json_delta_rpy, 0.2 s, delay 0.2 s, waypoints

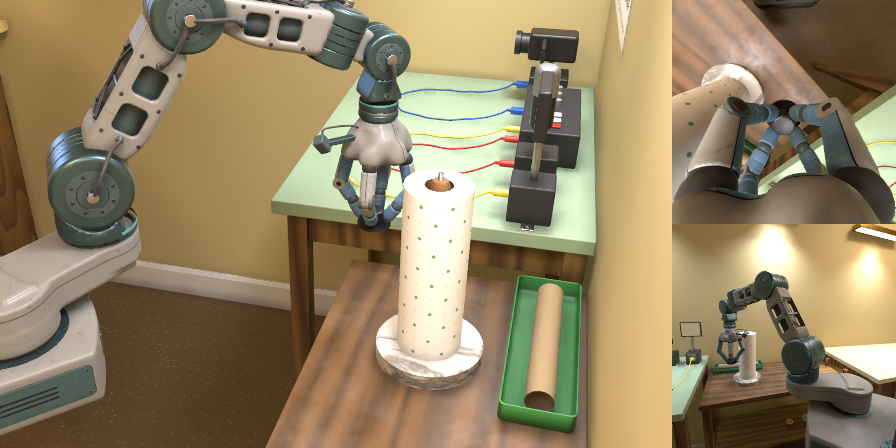R 627 -34 964, -2 0 -100, 74 68 -1, 26, tips 0 -23 156, 23 0 157, 0 22 157, -23 0 157. Base. Camera -3 -954 1592, 45 74 -51, 85 -52 0

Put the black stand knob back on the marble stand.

{"arm": {"position": {"x": 11.1, "y": -36.2, "z": 113.5}, "rotation": {"roll": 0.8, "pitch": 0.2, "yaw": 26.8}, "grip": 0.07, "thumb": {"thumb_x": 0.0, "thumb_y": 12.0, "thumb_z": -5.0}, "index": {"index_x": -17.9, "index_y": 0.0, "index_z": -9.0}, "middle": {"middle_x": 0.0, "middle_y": -18.0, "middle_z": -9.1}, "ring": {"ring_x": 18.8, "ring_y": 0.0, "ring_z": -9.2}}, "base": {"forward": 0.2, "left": 0.0, "turn_left": 0.0}}
